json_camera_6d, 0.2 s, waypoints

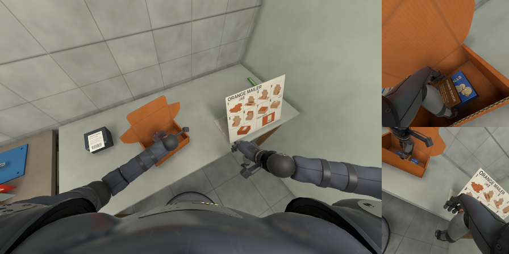R 220 140 621, -1 53 85, -34 -80 50, 60, tips 15 10 124, 21 85 125, 4 84 125, -12 85 121, -27 83 111. L -147 89 788, -1 51 86, 65 66 -38, 85, tips 15 2 124, 21 -98 127, 4 -98 125, -12 -98 122, -27 -91 109. Base. Head 0 58. Camera 766, 0 -53 -85
{"right": {"position": [0.220, 0.140, 0.621], "rotation": [-0.939, 0.287, -0.187, -0.343, -0.797, 0.498], "gripper": 0.060, "thumb": [0.015, 0.010, 0.124], "index": [0.021, 0.085, 0.125], "middle": [0.004, 0.084, 0.125], "ring": [-0.012, 0.085, 0.121], "little": [-0.027, 0.083, 0.111]}, "left": {"position": [-0.147, 0.089, 0.788], "rotation": [0.761, -0.552, 0.340, 0.649, 0.659, -0.381], "gripper": 0.085, "thumb": [0.015, 0.002, 0.124], "index": [0.021, -0.098, 0.127], "middle": [0.004, -0.098, 0.125], "ring": [-0.012, -0.098, 0.122], "little": [-0.027, -0.091, 0.109]}, "base": [0.000, 0.000, 0.000], "head": [-0.002, 1.011]}

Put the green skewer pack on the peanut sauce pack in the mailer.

{"right": {"position": [0.220, 0.141, 0.621], "rotation": [-0.939, 0.287, -0.187, -0.343, -0.797, 0.498], "gripper": 0.060, "thumb": [0.015, 0.010, 0.124], "index": [0.021, 0.085, 0.125], "middle": [0.004, 0.085, 0.125], "ring": [-0.012, 0.084, 0.121], "little": [-0.028, 0.087, 0.110]}, "left": {"position": [-0.147, 0.067, 0.752], "rotation": [0.761, -0.553, 0.341, 0.649, 0.659, -0.380], "gripper": 0.085, "thumb": [0.015, 0.004, 0.124], "index": [0.021, -0.097, 0.126], "middle": [0.004, -0.098, 0.125], "ring": [-0.012, -0.099, 0.122], "little": [-0.028, -0.100, 0.105]}, "base": [0.000, 0.000, 0.000], "head": [-0.005, 1.010]}
